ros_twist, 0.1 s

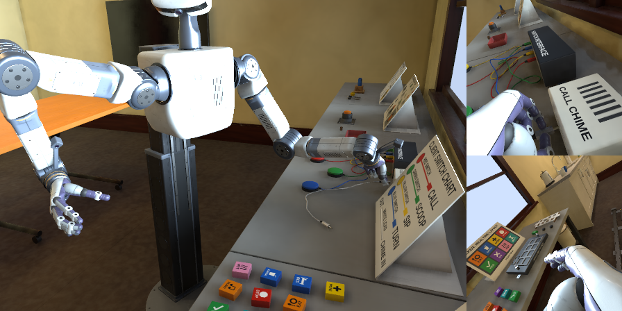R 207 -467 195, 81 50 -31, 52 -86 -5, 96, tips 15 -12 123, 21 106 124, 4 106 125, -13 107 122, -28 104 102. L 542 484 32, 35 19 -92, 46 -89 -1, 0, tips 17 -35 106, 19 -56 108, 7 -45 64, -10 -43 57, -22 -41 51. Base. Camera 1021 -786 620, -66 66 -35, 71 70 -3

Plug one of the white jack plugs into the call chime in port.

right_twist: {linear: {x: 0.000, y: 0.000, z: 0.000}, angular: {x: 0.00, y: 0.00, z: 0.00}}
right_gripper: {position: 0.096}
right_thumb: {thumb_x: 0.000, thumb_y: 0.000, thumb_z: 0.000}
right_index: {index_x: 0.000, index_y: 0.000, index_z: 0.000}
right_middle: {middle_x: 0.000, middle_y: 0.000, middle_z: 0.000}
right_ring: {ring_x: 0.000, ring_y: 0.000, ring_z: 0.000}
right_little: {little_x: 0.000, little_y: 0.000, little_z: 0.000}
left_twist: {linear: {x: 0.019, y: 0.005, z: 0.003}, angular: {x: 0.00, y: 0.00, z: 0.00}}
left_gripper: {position: 0.000}
left_thumb: {thumb_x: 0.000, thumb_y: 0.000, thumb_z: 0.000}
left_index: {index_x: 0.000, index_y: 0.000, index_z: 0.000}
left_middle: {middle_x: 0.000, middle_y: 0.000, middle_z: 0.000}
left_ring: {ring_x: 0.000, ring_y: 0.000, ring_z: -0.010}
left_little: {little_x: 0.001, little_y: -0.009, little_z: -0.010}
cmd_vel: {linear: {x: 0.000, y: 0.000}, angular: {z: 0.00}}
